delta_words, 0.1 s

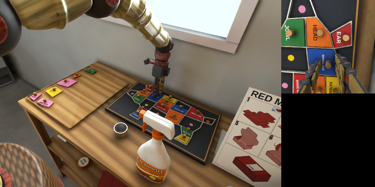R 122 545 697, 0 100 0, 49 0 87, 34. Base. Camera 1450, 4 63 78, 100 -6 0

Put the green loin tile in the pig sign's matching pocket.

R up 1 open 1 B500500500
